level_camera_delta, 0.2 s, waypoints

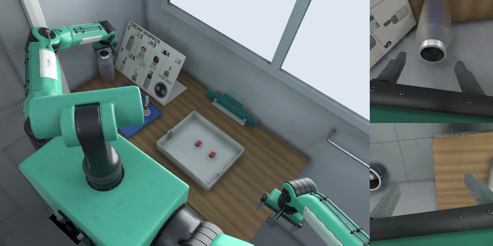R 369 950 328, 0 100 0, -80 0 61, 110. L -342 1051 1221, -21 89 40, -89 -1 -46, 84. Base. Camera 1270, 6 80 59, 100 -7 0

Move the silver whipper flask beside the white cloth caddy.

R500500499 L490538514500501500500 B500500500
